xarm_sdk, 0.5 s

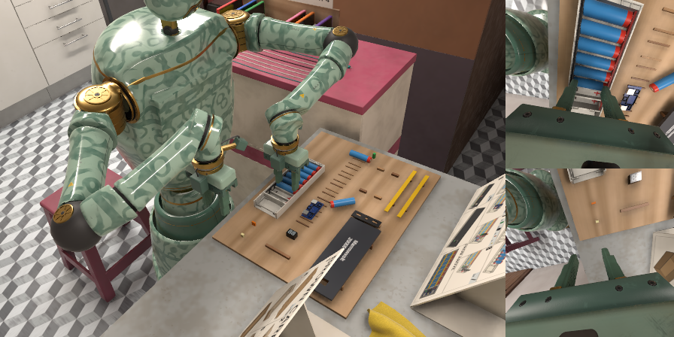R 378 -200 140, -1 0 -100, 100 -2 -1, 44. L 410 32 44, 1 0 -100, 100 -3 1, 44. Base. Camera 916 -653 851, -51 55 -66, 78 62 -8
right.set_servo_cartesian([378.0, -199.8, 140.5, -179.5, 0.0, 88.9])
right.set_gripper_position(340)
left.set_servo_cartesian([409.6, 32.0, 43.5, 179.6, -0.2, 88.3])
left.set_gripper_position(339)
base.move(0.0, 0.0, 0.0)

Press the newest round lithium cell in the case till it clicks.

left.set_servo_cartesian([409.3, 31.9, 29.0, 179.5, -0.2, 88.3])
